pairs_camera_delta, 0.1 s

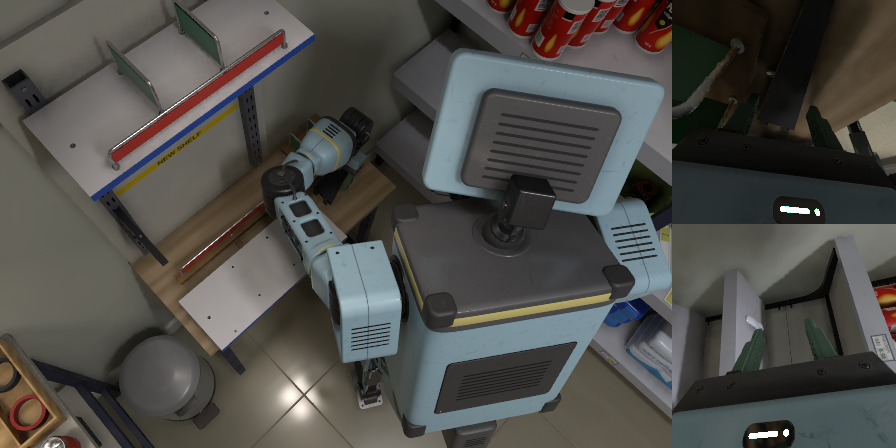R 329 -212 1508, -5 -90 44, 6 -44 -89, 55. L -3 -129 1558, -26 61 75, 82 55 -16, 67. Base. Camera 1417, 6 -38 -92

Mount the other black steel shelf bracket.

R: position x=+0 y=+0 z=+0 | L: position x=+0 y=+2 z=+5 rotation rx=+0.0 ry=+0.1 rz=+0.0 | base forward=+0 left=+0 turn_left=+0.0
